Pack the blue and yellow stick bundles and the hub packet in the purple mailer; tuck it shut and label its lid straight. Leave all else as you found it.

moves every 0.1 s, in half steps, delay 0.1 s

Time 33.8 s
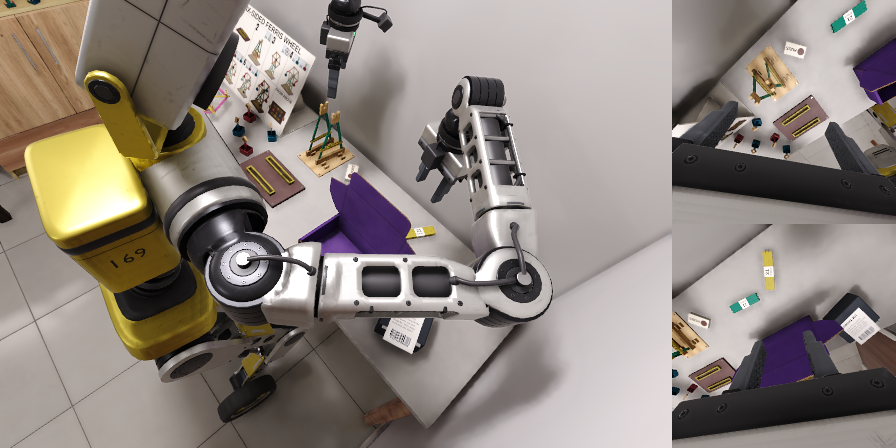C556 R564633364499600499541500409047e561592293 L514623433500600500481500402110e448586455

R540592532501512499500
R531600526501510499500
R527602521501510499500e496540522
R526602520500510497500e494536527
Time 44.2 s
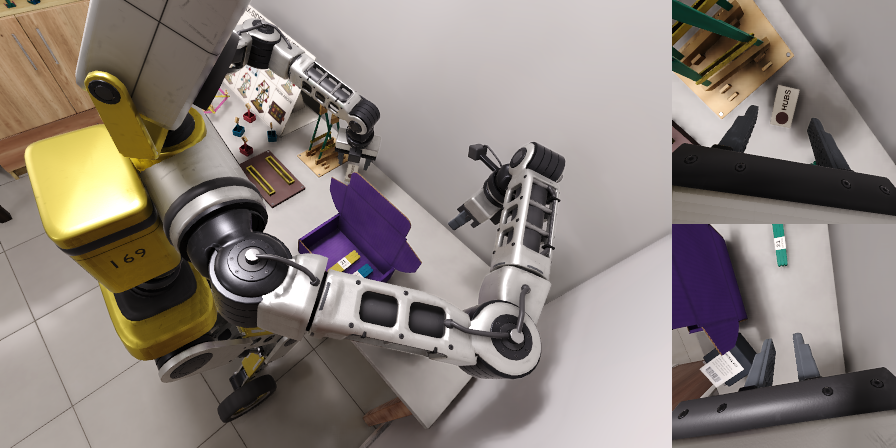C556 R582645353486598516575500566024e560601279 L533683424505597524598500480063e468612443

L503548494500500500484
L502554496e508522488
L500546500
L500528500
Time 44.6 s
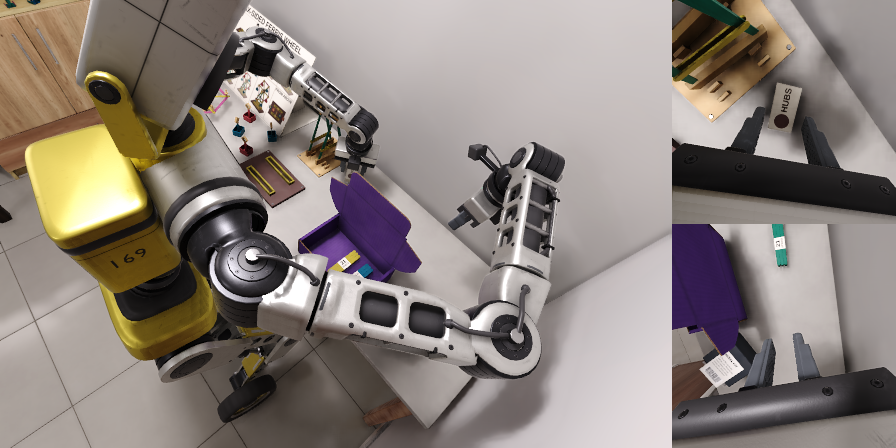C556 R582645353486598516575500566024e560601279 L533691423504597524598500480047e470615441

hold
hold
L499498499500500500481
hold
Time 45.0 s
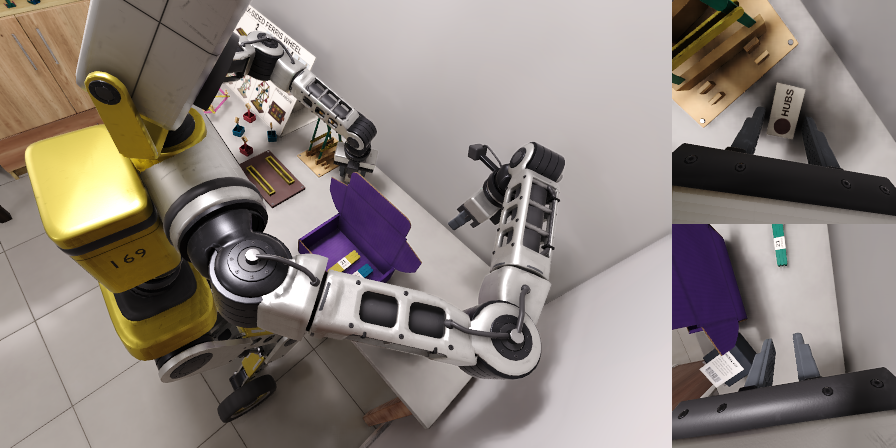C556 R582645353486598516575500566024e560601279 L533694423505597524598500480047e470617440

L500500500
hold
L500498500
L500482500
L500464500
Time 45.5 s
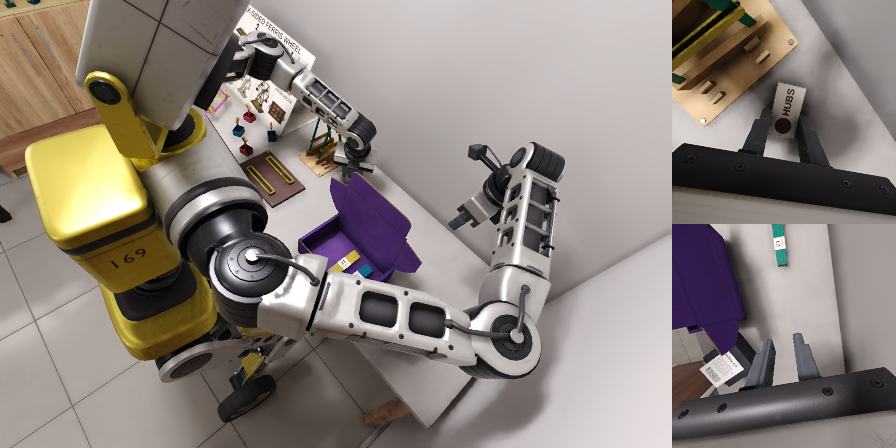C556 R582645353486598516575500566024e560601279 L533694423505597524598500480032e470616441

L500448500
L500442500
L500450500
L500462500e500476506
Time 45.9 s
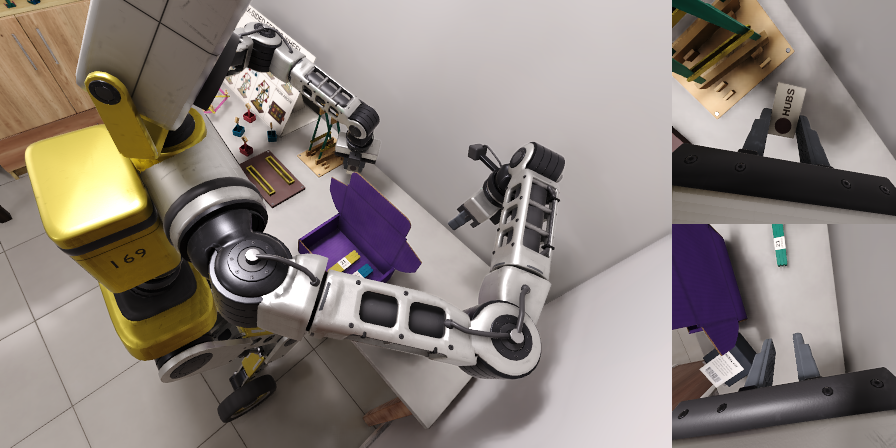C556 R582645353486598516575500566024e560601279 L533684423505597524598500480032e469612443

L501480501
L500494500
hold
hold
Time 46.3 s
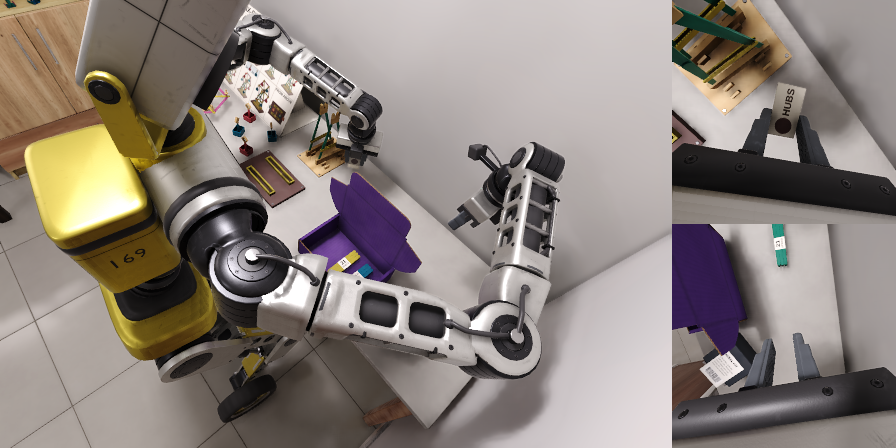C556 R582645353486598516575500566024e560601279 L533679423505597524598500480032e469609443

L489474494499504499504
L477448486499510499500
L463428480499514501500
L452420471500518503500
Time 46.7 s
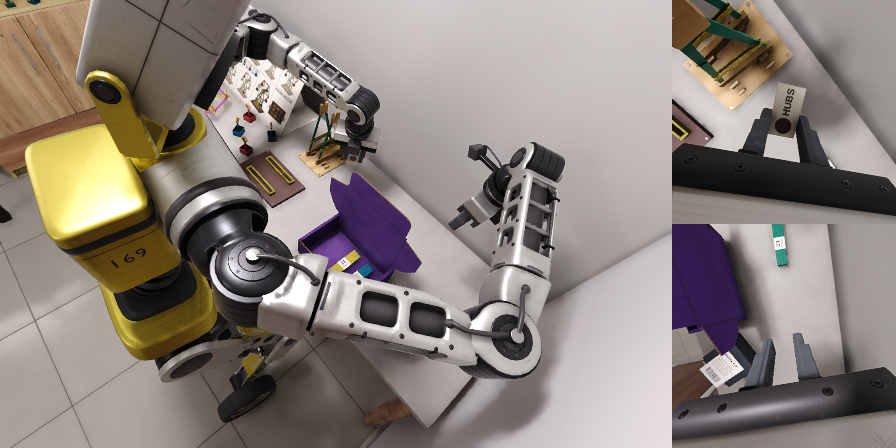C556 R582645353486598516575500566024e560601279 L530671421507597523597499475032e465605447

L440430457499520501500e472462520
L430450444499520501500e477470516
L425474436499518501500e487482509
Re500498500 L421492431500518503500e496496504
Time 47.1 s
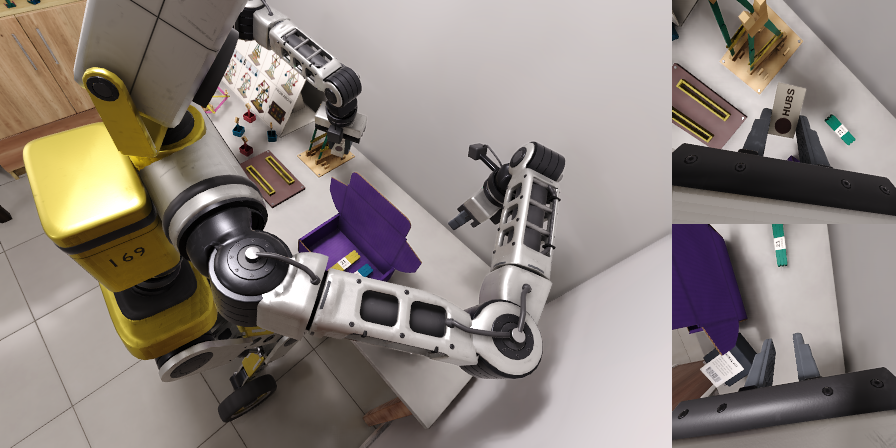C556 R582645353486598516575500566024e560601279 L518658412509597521593499463032e461599450

L423498427501520501500
L429504419500520500500
L451516410499520501500
R500502500 L476522405499522501500
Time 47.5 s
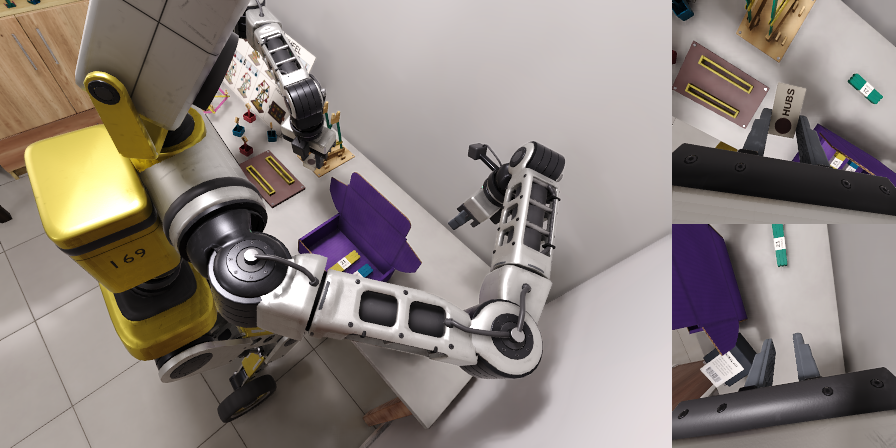C556 R582645353486598516575500566024e560601279 L502657396512597520586499450032e462599449

L510528404500522500500
L536534408500520500500e579518426
L554536413500520500500
L561536418499518499500
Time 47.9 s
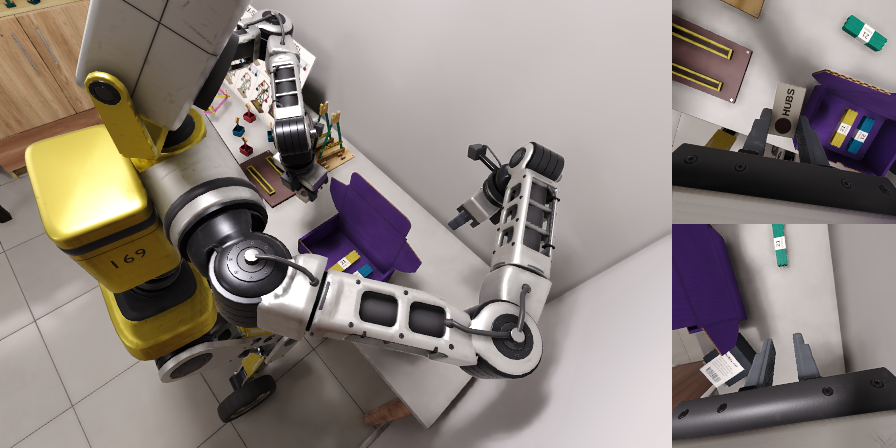C556 R582645353486598516575500566024e560601279 L502663376515597518577500437032e479604436

L557542423499516499500
L551550432499516499500
L536564454499512499500
L518576478
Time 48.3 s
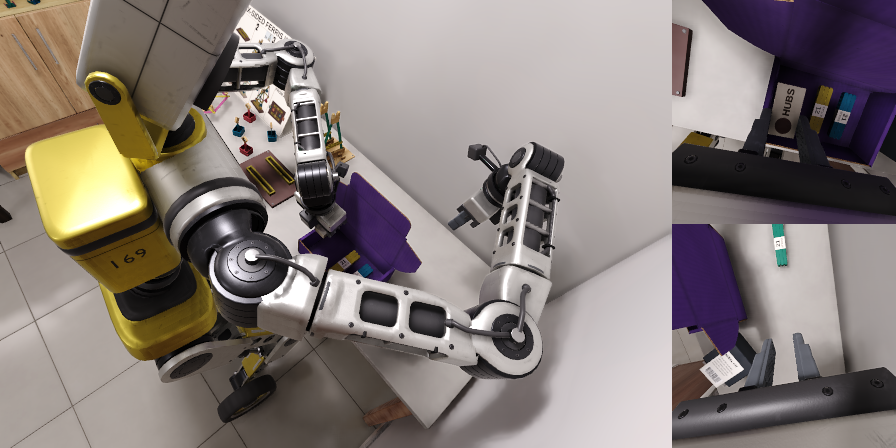C556 R582645353486598516575500566024e560601279 L515673359517597516568500427032e489610419

L507578493e498534486
L503570500
L501552501
L499534501
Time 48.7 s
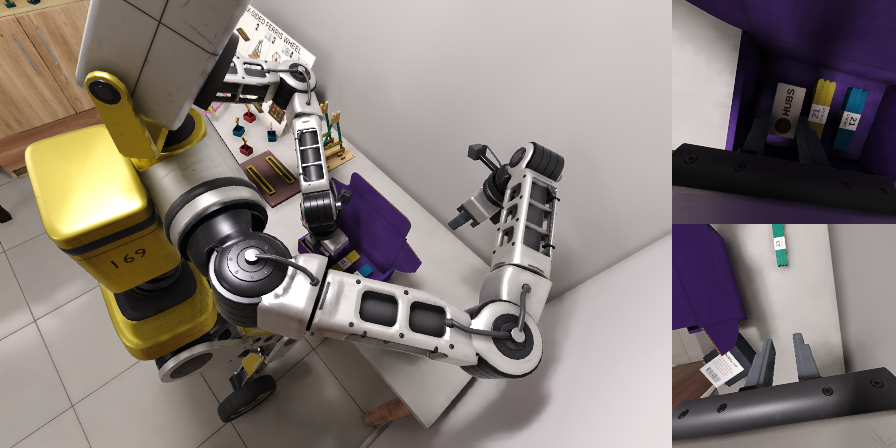C556 R582645353486598516575500566024e560601279 L517689356518597516567500426032e490618415

L499518501
hold
hold
R500500500499500499500 L500500500500500500514
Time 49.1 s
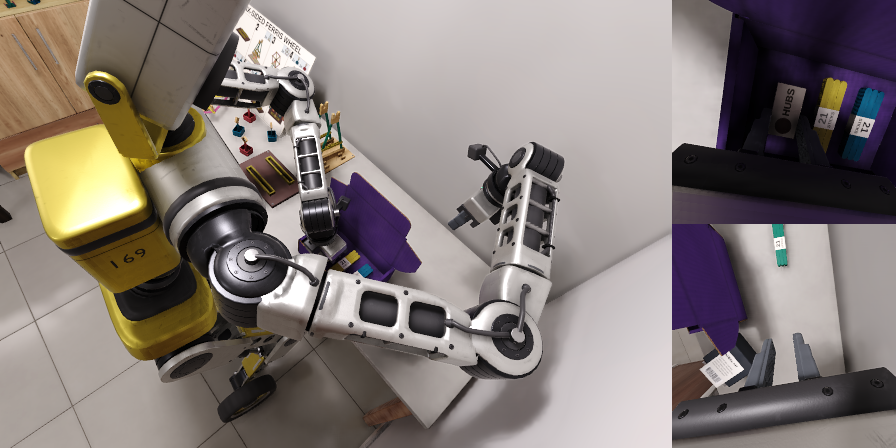C556 R582645353486598516575500566024e560601279 L517694356518597515567500426032e489620414

R499500501 L500498500
L500480500
L500456500
L501438501
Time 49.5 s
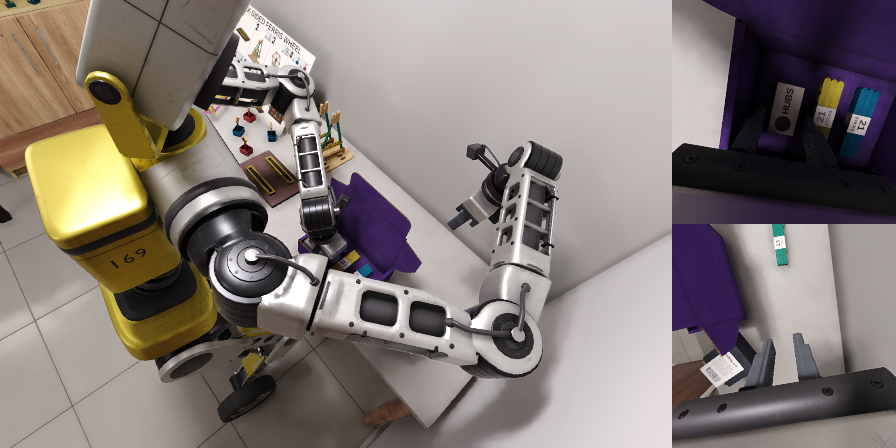C556 R581645353486598515575500566024e560601279 L517689356518597515567499425046e489618415

L500430500e508458509
L500426500
L500428500
L500440500
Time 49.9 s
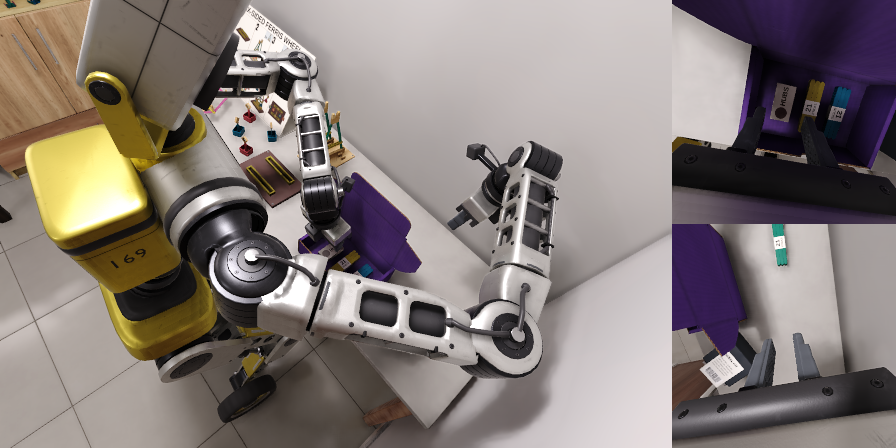C556 R582645353486598515575500566024e560601279 L517675356518597515567499425046e490612416

L500454500
L500476500
hold
L500500500
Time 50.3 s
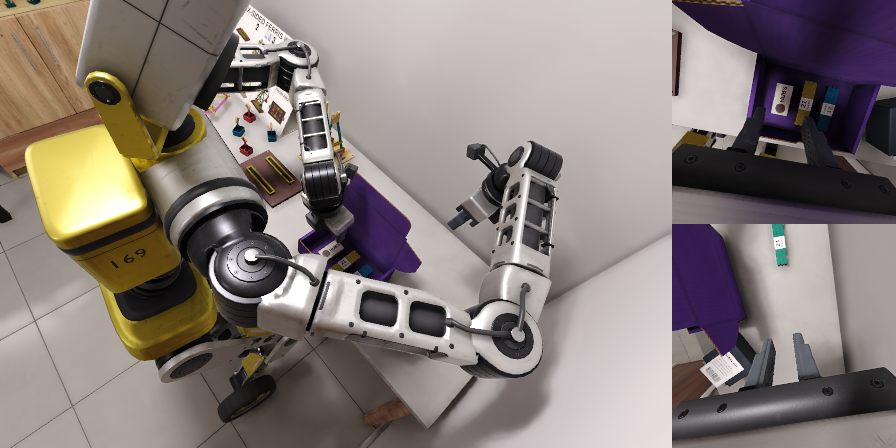C556 R582645353486598515575500566024e560601279 L517667356518597515567500426046e491607417

hold
B499500499
B491500495
L500500500 B478500488
B464501480
R499498496 B452501473
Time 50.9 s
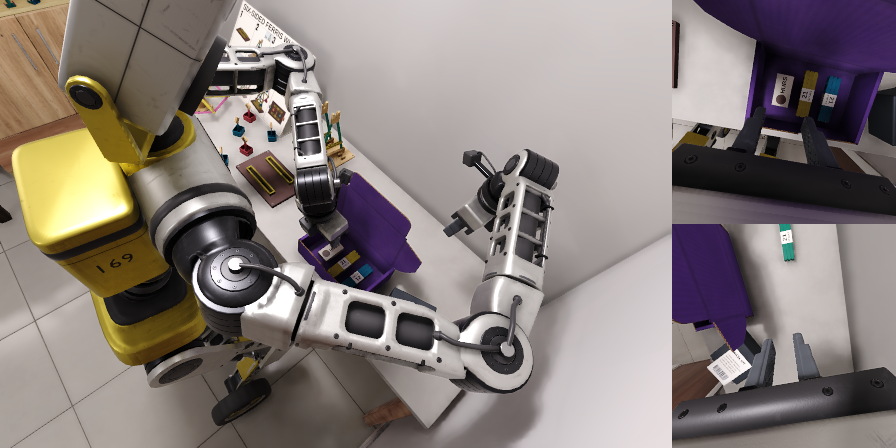C556 R575645344487598516577500564024e551601270 L511667348518597515564500423046e487607411

B445501469
B443502468
B445502469
B452501473
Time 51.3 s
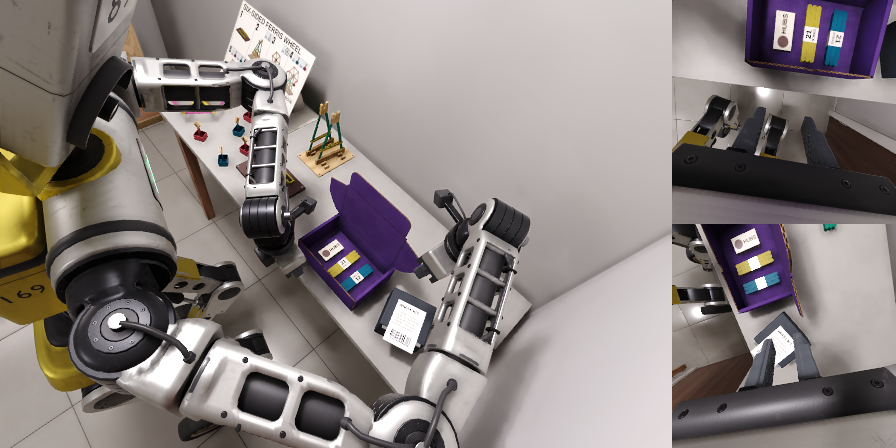C556 R557645321488598517582500557024e530601253 L493667331520597513557500418046e477607398

B463501479
B477501487
R501502504 B492500495
hold
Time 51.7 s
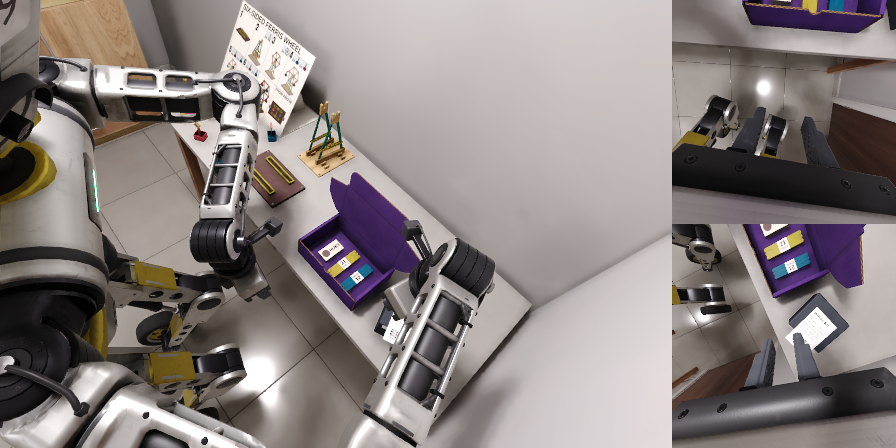C556 R544645307490598518585500552024e510601238 L480667321521597512553500415046e466607386

hold
hold
hold
hold
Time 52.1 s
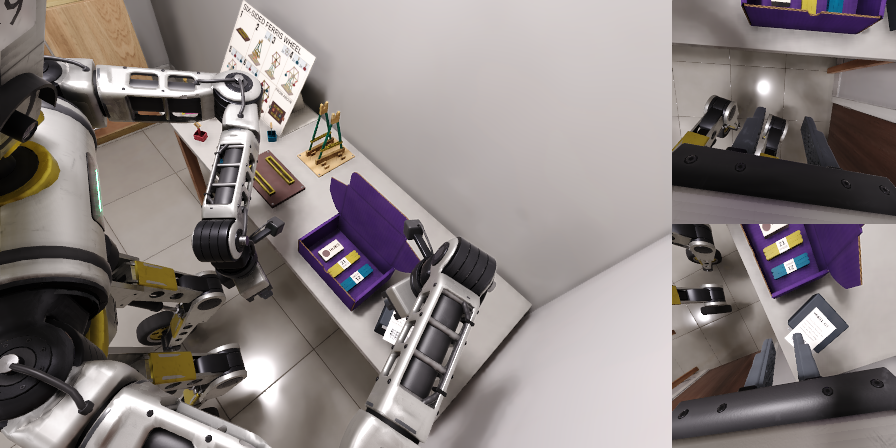C556 R545645307489598517585500552024e511601238 L482667321520597512553500415046e467607386

R501500501 L503498503500502500497
R505500509500498500500 L510492520500516500500
R510502517500496500500 L519484542500532500497
R516504526500496500500 L528478561501546501500
R520504534500494500500 L535474571501554501497
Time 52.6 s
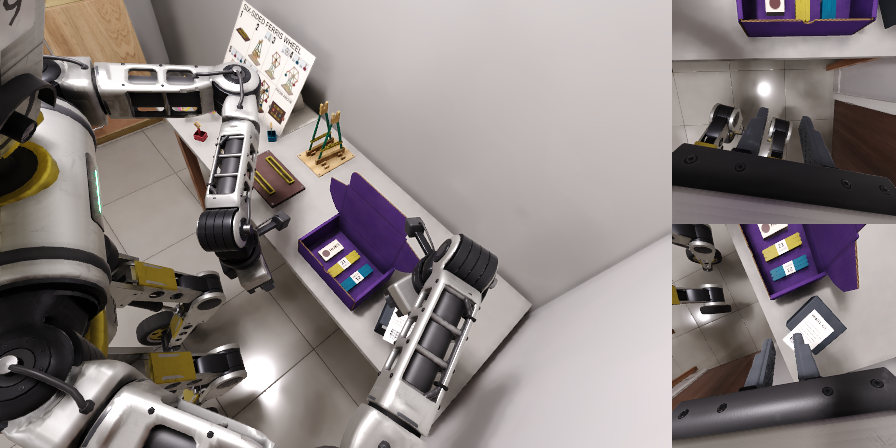C556 R546645309489598517585500553024e511601241 L484665326522597510542500409040e465605392

R525504539500492500500 L536472573500558503500
R526504544500492500500 L536472573500558503496
R528506545500492500500 L536472573500558500500
R528506545500492500500 L535472574500558500497
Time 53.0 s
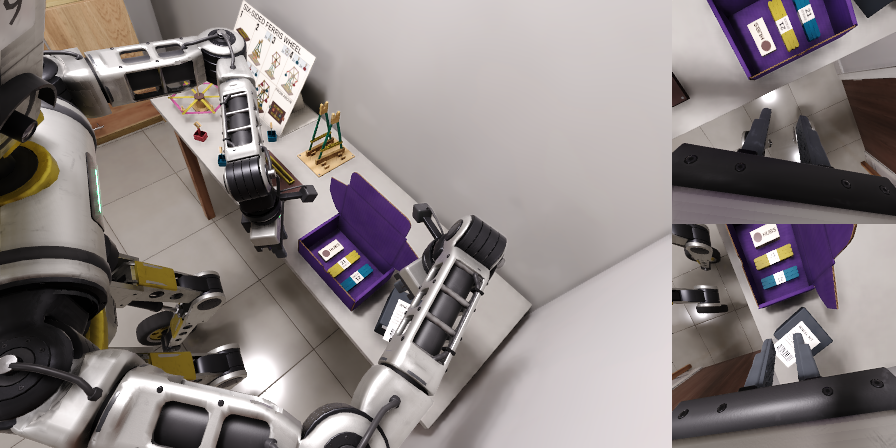C556 R551646318488598517582501558024e514601251 L491659342522598500501500400033e456599410

R528504545501492499500 L533472572501558501500
R529504544501492499500 L533472572501558501496
R529506544501492499500 L532474574501558501500
R526508544499492499500 L536474575503556500500e471486524
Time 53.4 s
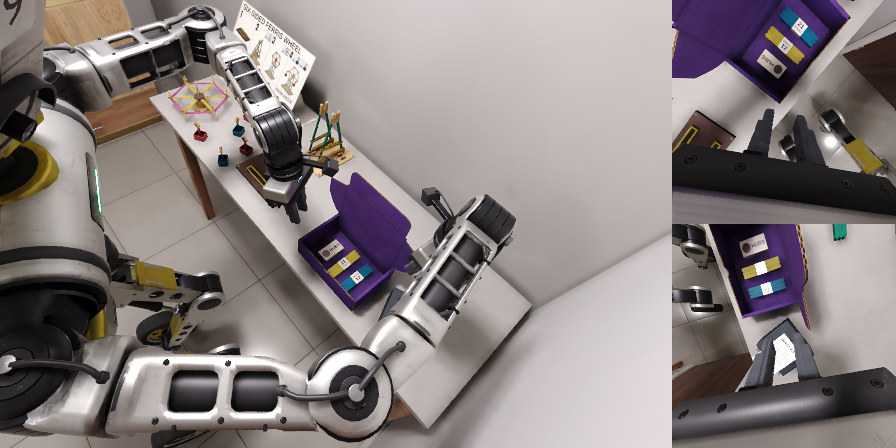C556 R558647329486598516577500564024e515600270 L500652360519598490453500412026e444596423

R517518533499494499500 L544478576501550499500
R509528522 L553484576500540500500
R502534511 L560498572501524501500
R498530507 L564510561
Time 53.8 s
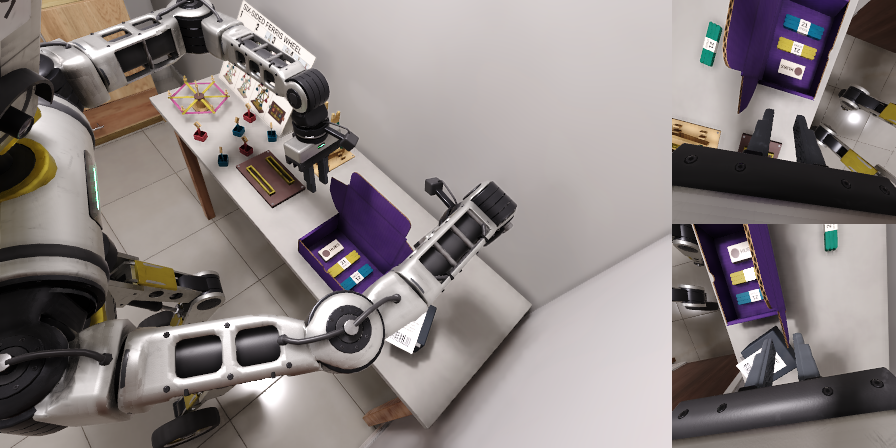C556 R561652335486598515575500566024e514601280 L510648377514598484427499432026e442596424

R496526504 L547532533
R496526504 L524550505501502499500
R497522503 L510552493
R497518503500500500494 L507542493501500499492e509514492
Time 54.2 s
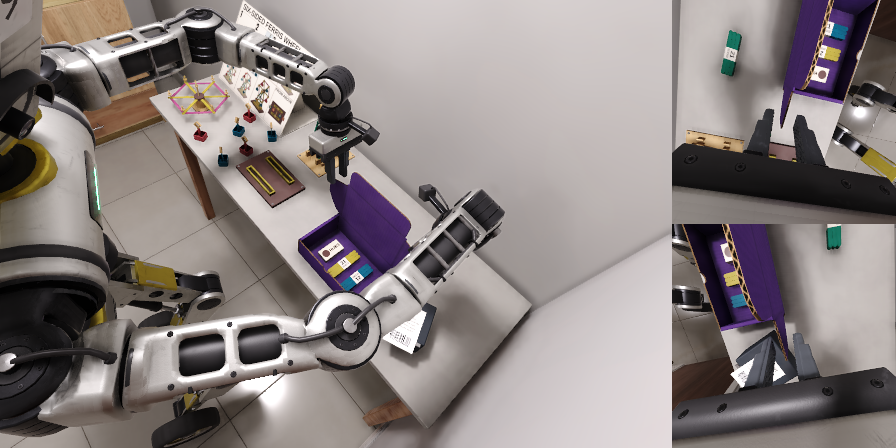C556 R560658336486598515575500566024e513604280 L519656383514598484425500434026e446600421

R499510501 L503524494e503502497
R500504500
hold
R500500500500500500482 L500500500500500500482
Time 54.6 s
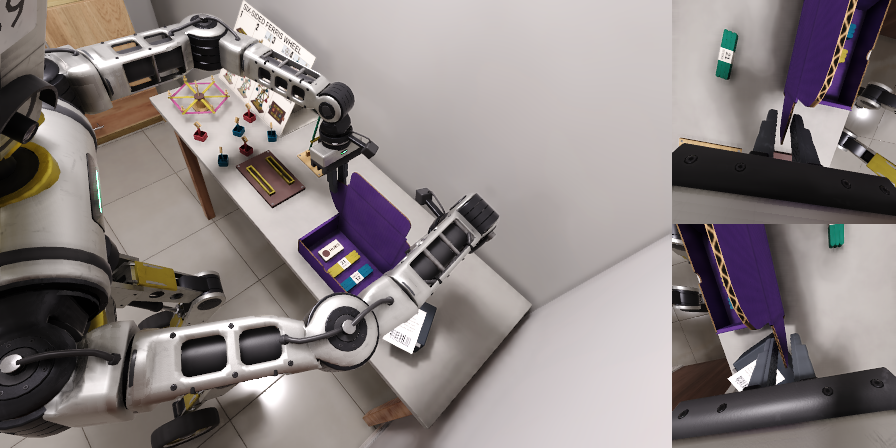C556 R560660337486598515575500566018e513605280 L519660382514598485425500434018e446601420

hold
R500500500
hold
hold
R499500499500506500500 L499502499500492500500
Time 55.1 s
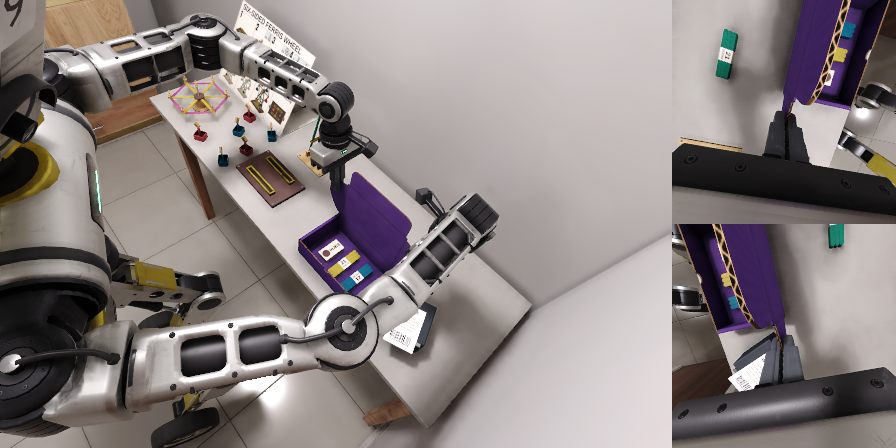C556 R560660337486598515575500566002e513605281 L519660382514598485425500434002e446601420

R497500497500516500500e503496476 L497502497500482500500
R493500495500526500500 L496502496500474500500
R493500495500534500500 L495502494500468500500
R493500495500536500500 L495502491500464500500
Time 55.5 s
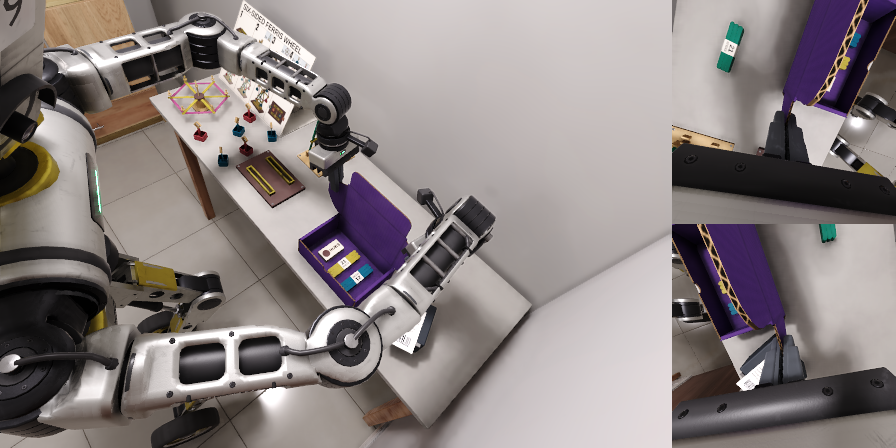C556 R559660336489598518586500552002e514605274 L518660381517598487439500421002e445600421

R492500497500538500500 L495502491500460500500
R490500495500540500500 L495502491499460501500
R489500497500540500500 L496502490499462501500
R490500498500538500500 L498502491500462500500
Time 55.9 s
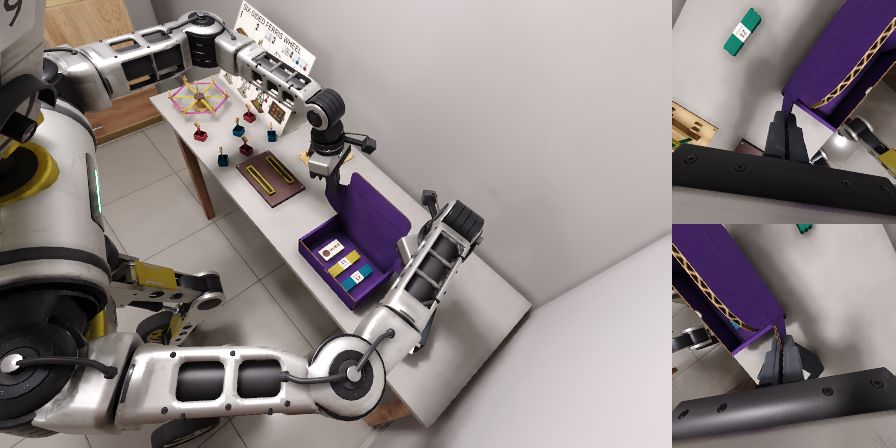C556 R557660335495598520596500528002e515606268 L517660379519598492461500408002e445600421

R492500500500538500500 L499502490500460500500
R490500501500538503500 L499502490499460501500
R490500501500538503500e499494484 L498502489499462501500e510492491
R490500501500540500500 L499502490500462500500
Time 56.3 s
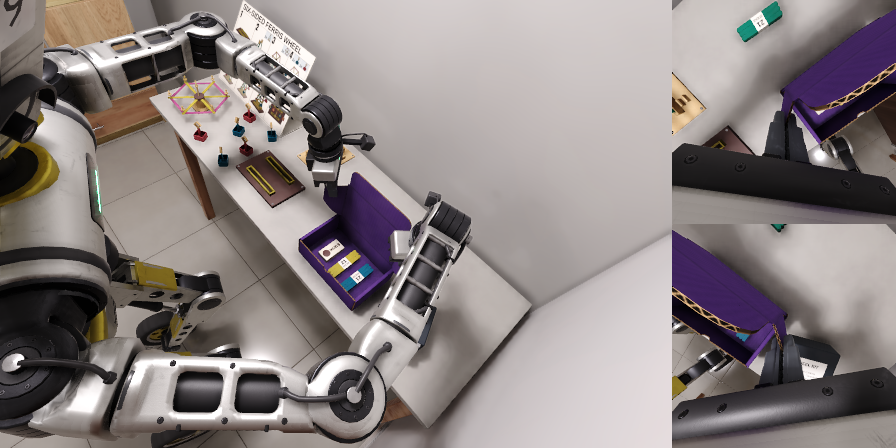C556 R555660335500598521600500500002e515607264 L517660377521598498489500401002e446600420

R490500501500540500500 L501502489500462500500
R490500501500538500500 L501502489499462501500
R490500504499538501500 L502502487499462501500
R490500504499538501500 L503502489499462501500
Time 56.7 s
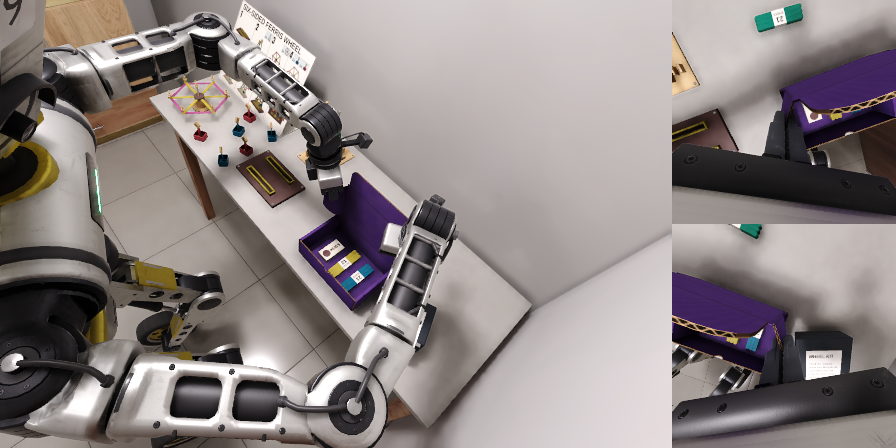C556 R553660335506598520596500471002e515606261 L517660375521598504518500402002e449599418

R490500504500538500500 L503502489500462500500
R488500505500538500500 L505502490500462500500
R490500507500538500500 L505502490499462501500
R491500508500538500500 L505502490499462501500e518492481
